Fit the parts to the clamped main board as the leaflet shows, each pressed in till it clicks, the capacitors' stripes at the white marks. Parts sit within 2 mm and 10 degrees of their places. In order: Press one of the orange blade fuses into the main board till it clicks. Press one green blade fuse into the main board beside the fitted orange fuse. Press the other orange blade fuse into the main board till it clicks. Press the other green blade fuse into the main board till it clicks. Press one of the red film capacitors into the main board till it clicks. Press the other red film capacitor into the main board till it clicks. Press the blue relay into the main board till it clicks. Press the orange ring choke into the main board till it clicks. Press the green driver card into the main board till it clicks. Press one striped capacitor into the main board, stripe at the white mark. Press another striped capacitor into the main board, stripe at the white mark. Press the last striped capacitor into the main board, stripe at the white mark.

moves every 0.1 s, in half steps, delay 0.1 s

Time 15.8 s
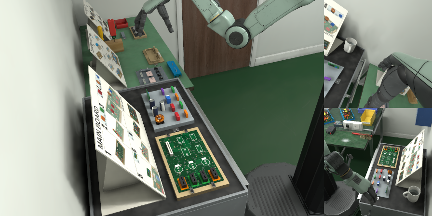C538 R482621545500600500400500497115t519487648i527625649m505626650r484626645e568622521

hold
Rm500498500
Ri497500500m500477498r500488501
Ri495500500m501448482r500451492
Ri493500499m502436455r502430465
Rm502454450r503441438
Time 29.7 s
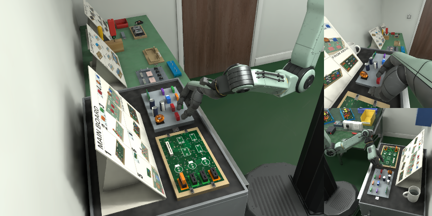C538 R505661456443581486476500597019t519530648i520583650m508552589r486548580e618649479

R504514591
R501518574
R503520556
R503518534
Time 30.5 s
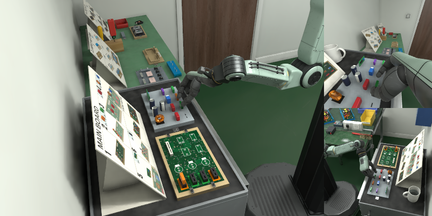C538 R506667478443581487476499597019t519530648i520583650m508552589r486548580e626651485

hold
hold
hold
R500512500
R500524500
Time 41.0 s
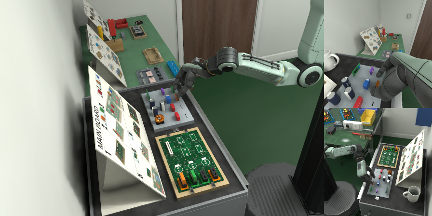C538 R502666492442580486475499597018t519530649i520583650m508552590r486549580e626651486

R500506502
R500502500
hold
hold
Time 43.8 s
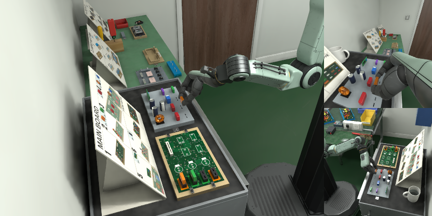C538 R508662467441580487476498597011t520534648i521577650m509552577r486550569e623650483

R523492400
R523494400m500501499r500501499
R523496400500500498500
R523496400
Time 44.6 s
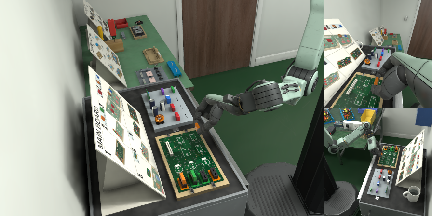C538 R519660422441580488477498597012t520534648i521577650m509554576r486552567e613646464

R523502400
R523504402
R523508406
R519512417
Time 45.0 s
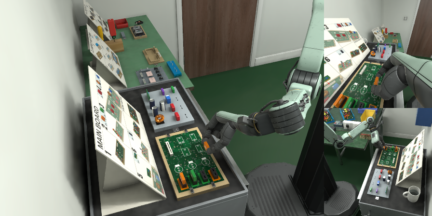C538 R524661401442580488477498597012t520534648i521577650m509554576r486552567e610641450

R516514435
R512516457
R506516480
R503514494
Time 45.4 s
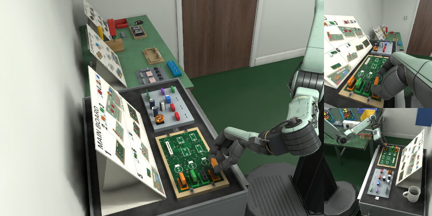C538 R527664390442580488477498597012t520534648i521577650m509554576r486552567e609638443

R500508498
hold
hold
hold
R500500502498502500500
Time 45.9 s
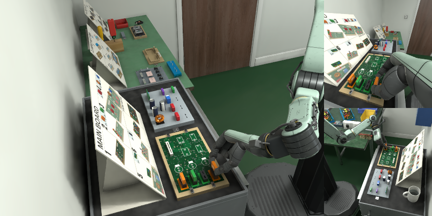C538 R527666390442580487477498597012t520534648i521577650m509554576r486552567e609638443

R500502502498504500500
R500502502
R500504500
R500506500
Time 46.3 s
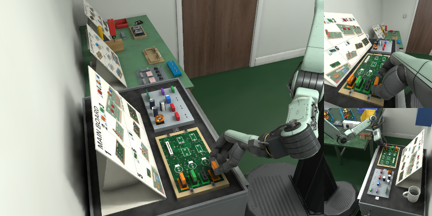C538 R527666390442580488478499598012t520534648i521577650m509554576r486552567e609638443

R500508500
hold
R500504502
R500504500
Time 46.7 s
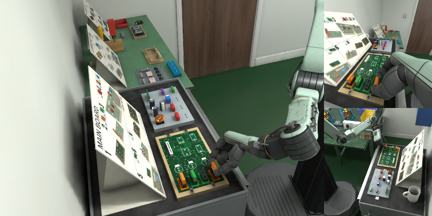C538 R527667390442580488478499598012t520535648i521577650m509554576r486552567e609638443

R500504500
hold
hold
R500506500t503521494i504478493
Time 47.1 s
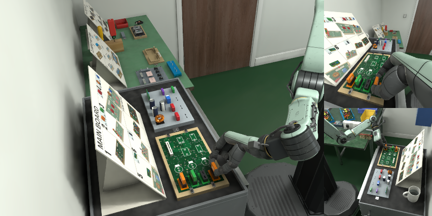C538 R527667390442580488478499598012t520535648i521577650m509554576r486552567e609638443

R500508500t502524492i504475491
R500512500t502525492i504474491
R500514500
R500514500
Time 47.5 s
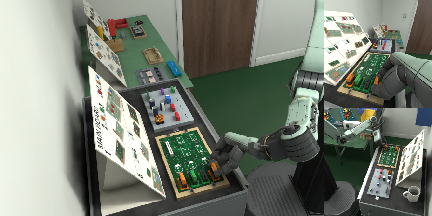C538 R527668390441580488478499598011t520535648i521576650m509554576r486552567e609638443

R500516502
R500518502
R500520500
R500522500500500498500
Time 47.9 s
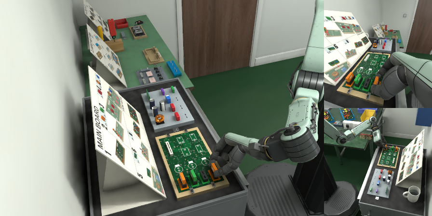C538 R527669390441580487478499598011t521535648i521576650m509554576r486552567e609638444

R500520500
R500518500
hold
R500518500
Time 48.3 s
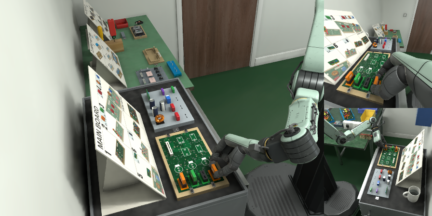C538 R527670390441580487478500598011t522535648i521577650m509554576r486552567e609638444

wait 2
R498508502
R498500502t500519495i503480494
R498500500t500507498i501493498
Rt501500500i500501500
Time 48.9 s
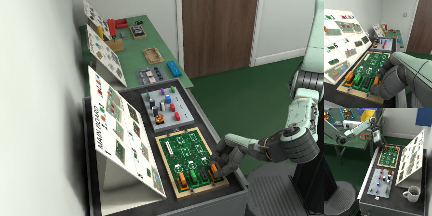C538 R527670390442580487478500598011t521535648i521577650m509554576r486552567e609638444

Rt501499500
hold
Rt500499500i500501500
R498500500t500498500i499503500
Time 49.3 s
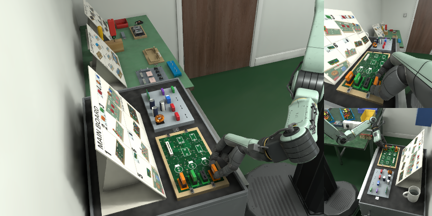C538 R527670390442580487478500598014t521533648i520579650m509554576r486552567e609638444

Rt500498500
hold
Rm500499505r500498504
Rt499500500m500498508r500497507
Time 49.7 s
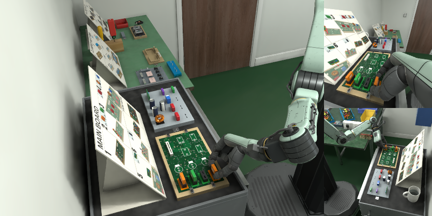C538 R527670390442580487478500598018t521531648i520581651m509554576r486552568e609638444

R500498500m499499510r500497508
R500494500m499500505r500499507
R500482500t499500500m499501504r500500505
R500470504t499499500i500501499m500500503
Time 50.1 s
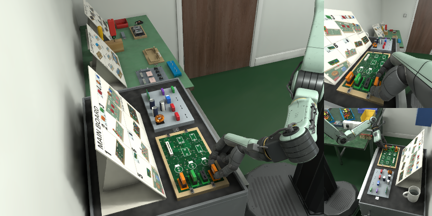C538 R527669390442580487478500598017t520531648i520582651m508552585r486548577e609638444

R493466534m500500503r500500502
R484468567m500500503
R478476590
R475486600
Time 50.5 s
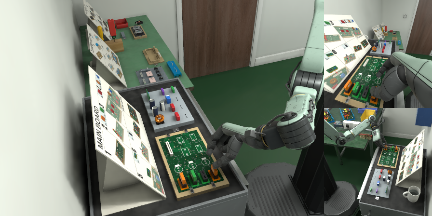C538 R524662400442580487478500598018t520530648i520583650m508552589r486548580e610642451

R475494602
R475496600502500502500
R475496600
R475498602
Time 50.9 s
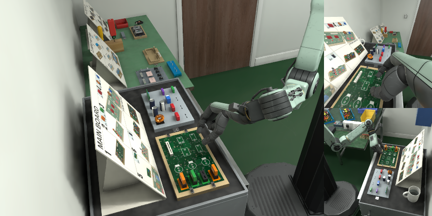C538 R519660422442580487477500597019t520530648i520583650m508552590r486548580e613647466

R475500602
R475500602
R475500602
R475502600502500502500
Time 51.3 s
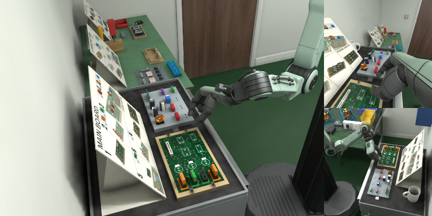C538 R513660445442580487477500597019t520530648i520583650m508552590r486548580e618649477

R477502600
R477504602
R475504602
R475506602
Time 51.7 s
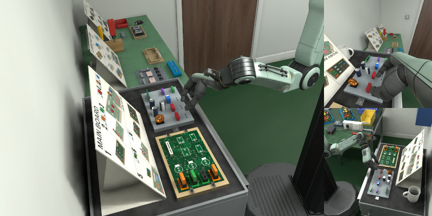C538 R508660468442580486477499597019t520530648i520583650m508552590r486548580e623650483

R475508602
R475510600
R475512596502500502500
R478514592
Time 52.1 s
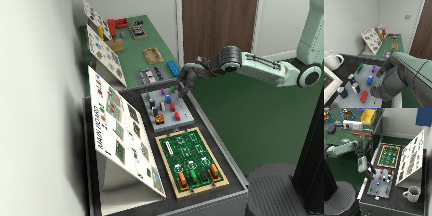C538 R502662490442580486476499597019t520530648i520583650m508552590r486548580e625650486

R481516577
R485518559
R491518535
R495516516
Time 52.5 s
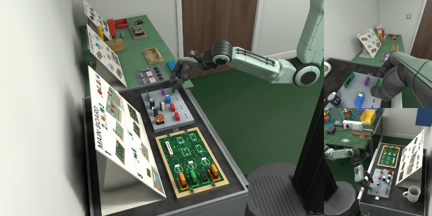C538 R499665506442580486476499597019t520530648i520583650m508552590r486548580e624650487

R498512504
hold
hold
hold
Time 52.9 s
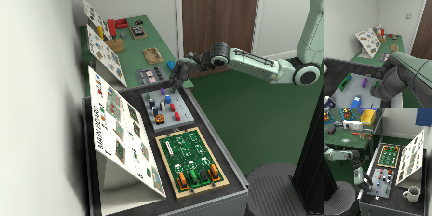C538 R498667507441580487476499597019t520530648i520583650m508552590r486548580e625650487

R500512500
R500524500
R500526500
R500520500
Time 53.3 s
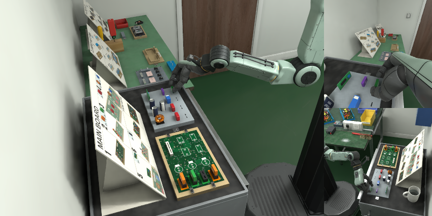C538 R498671507441580487476499597019t520530648i520583650m508552590r486548580e626651487

R500510500
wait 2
Rt500501500
Rt500505500i500497500
hold
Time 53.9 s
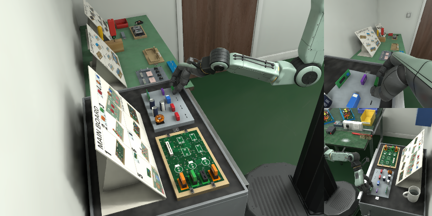C538 R498673507441580487476498597017t520531649i520583650m508552590r486548580e626651487

Rt500504500i500496500
Rt499504500i500496500
Rt499499500
Rt500503499m500501500
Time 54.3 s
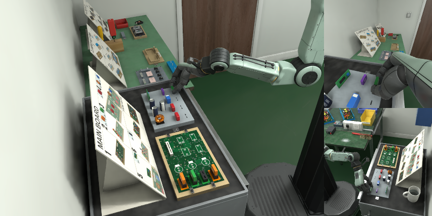C538 R498673507441580487476498597013t519534649i520580650m508552590r486548580e626651487

Rt501509498i501492498m500500497r500500497
Rt502515496i502488496m500500496r500500496
Ri502487496m500500496
R500498500t502515496i502486496m500500496r500500497
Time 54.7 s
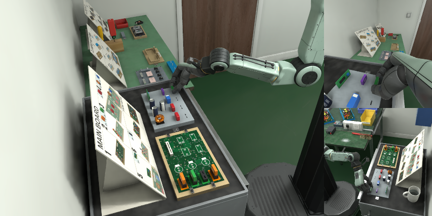C538 R498673507441580487476499597011t520536648i521578649m508552586r486548576e626651487

R500484502m500500496r500500497
R500470496m500500496r500500497
R505464464i502487497m500500496r500501497
R512466431m500500496r500501497
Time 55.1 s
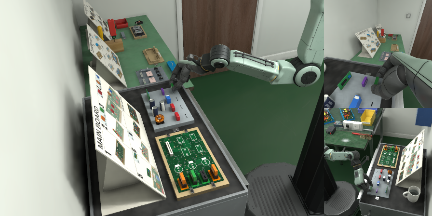C538 R499667504441580487477498597011t520536648i520578649m508552581r486549573e625650487

R516474409
R517482397i502486496m500501497r500501497
R515486395
R515490395
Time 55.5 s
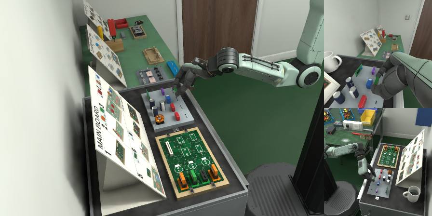C538 R502662483441580488477498597011t520536648i520578650m508553577r486550569e624650485

R517492395m500501499r500502498
R517494395
R517494395
R517494395
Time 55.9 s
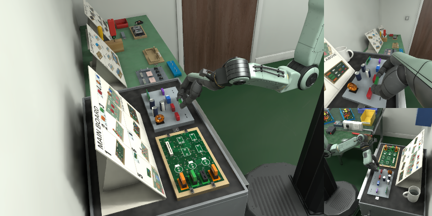C538 R506661460441580488477498597011t520536648i520578650m508554576r486552567e619650480

R518496393
R518498393
R517498395
R517498395
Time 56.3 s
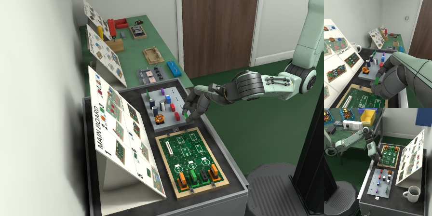C538 R510660437441580488477498597011t520536648i520578650m508554576r486552567e613648470

R518500393
R517502395
R517502395
R517504397
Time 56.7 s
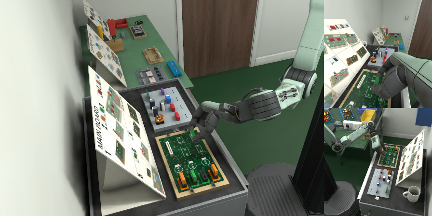C538 R514660413441580488477498597011t520536648i520578650m508554576r486552567e608643457

R517506399
R517508405
R513512421
R511516441
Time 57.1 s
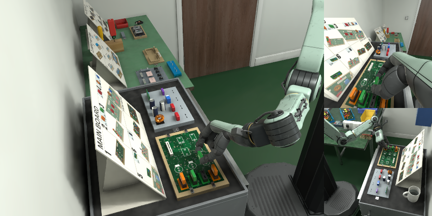C538 R517662394441580488477498597011t520536648i520578650m508554576r486552567e606638446

R507516466
R501514488
R500510498
R500504500
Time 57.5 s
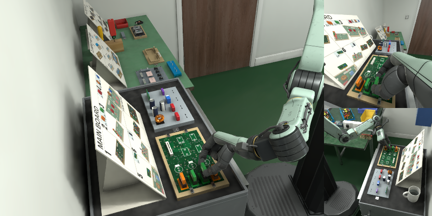C538 R518665388441580487477498597011t520536648i520578650m508554576r486552567e605635440

hold
R500500500
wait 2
R500500500
R500502498500502500500
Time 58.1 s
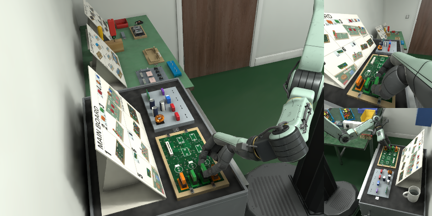C538 R518666388441580487476499597011t520536648i520578650m508554576r486552567e605635440

hold
R500504500
R500508500
R500508500
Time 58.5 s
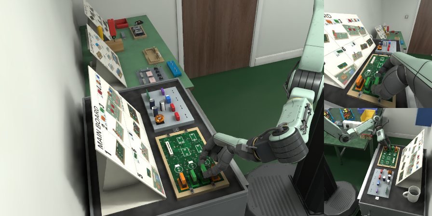C538 R518666388441580488477499597011t520536648i520578650m508554576r486552567e605635440

R500506500
hold
R500504500
hold
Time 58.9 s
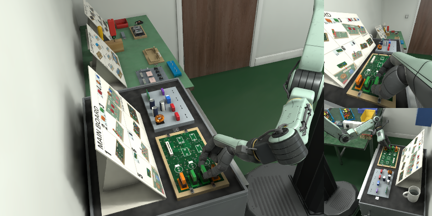C538 R518667388441580487477498597011t520536648i520578650m508554576r486552567e605635440

hold
R500506500t502521494i503480494
R500510500t502524492i504477492
R500512500
R500514502
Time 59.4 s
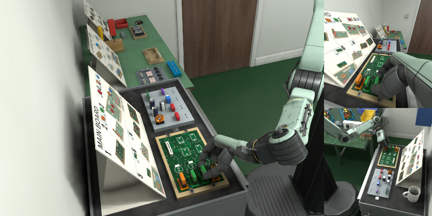C538 R518668387441580487477499597011t520536648i521578649m508554576r486552567e605635440

R500514502
R500516500
R500518500
R500520500
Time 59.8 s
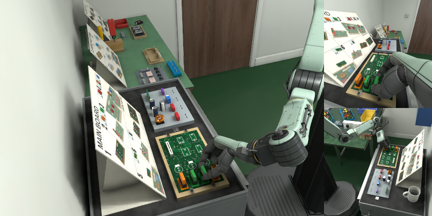C538 R519669388440579487477499597010t521537648i521578649m508554576r486552567e605635440

R500522500
R500522500
R500518502
R500518502
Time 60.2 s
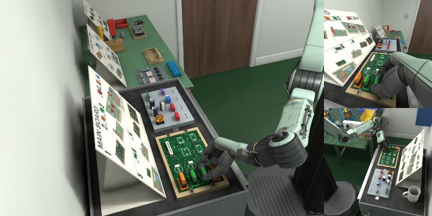C538 R519670388440579487477499597010t522537648i521578649m508554576r486552567e605635440

hold
hold
R498508500
R498500500t500518495i502482495
R498500500t500506499i501494499
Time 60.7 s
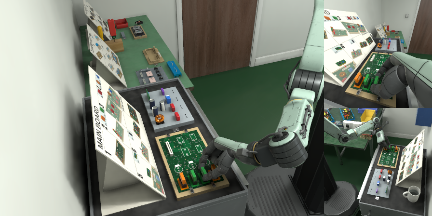C538 R519670388441580487477499597011t521536648i521578649m508554576r486552567e605635440

Rt501500500i501500500
Rt501499500i500501500
hold
Rt500500499
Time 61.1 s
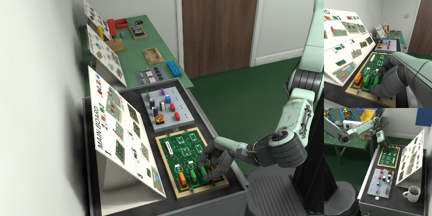C538 R519670388441580488477498597014t522534649i521580650m508554576r486552567e605635440

R498500500
R498498502
R500494502i500500499
R500480502t501501500
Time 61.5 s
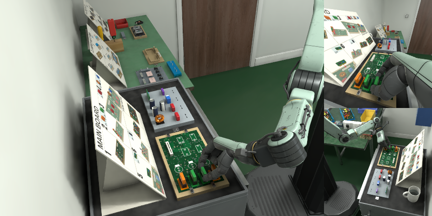C538 R518669388441580488477499597015t521533648i521580650m508554576r486552567e605635440

R499468506t501499500i500502500
R491462533
R484464567t500496501m500499504r500498504
R478474590t498496501i499501501m500498508r500497507
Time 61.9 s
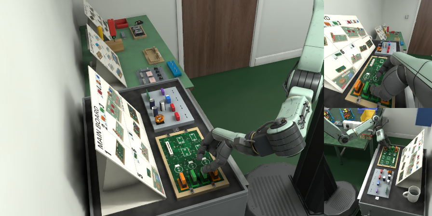C538 R517662395441580487477499597017t522532648i521582649m508554577r486552568e605637445

R475486600500500500500m500498509r500497508
R475492602i499501500m500500507r500499507
R475496602502500500500t499499500m500500506r500499505
R475500602m500500503r500500504
